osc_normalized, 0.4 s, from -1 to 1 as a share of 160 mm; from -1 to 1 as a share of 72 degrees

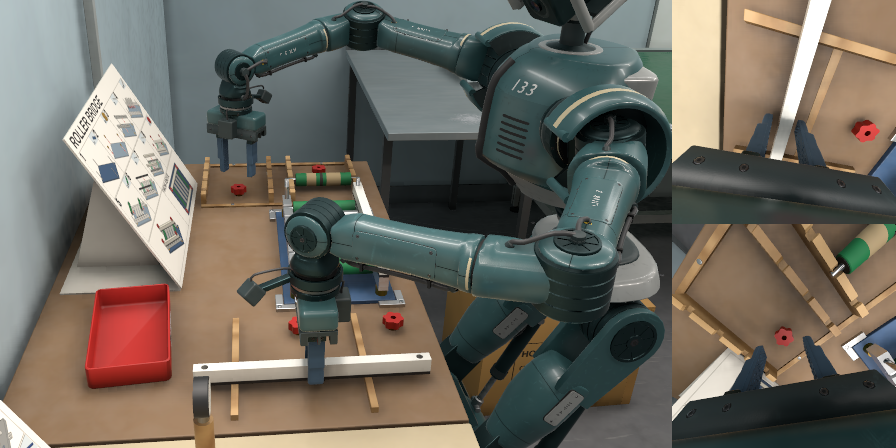R 576 -268 61, 0 1 -100, -87 50 0, 52. L 475 350 30, 0 0 -100, 0 -100 0, 32. Base. Camera 557 1135 647, -12 -88 -45, -99 12 3

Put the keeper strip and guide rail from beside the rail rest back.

[0.000, 0.000, 0.000, 0.000, 0.000, 0.000, 0.05, 0.001, -0.004, -0.041, 0.000, 0.000, 0.000, 0.41, 0.000, 0.000, 0.000]
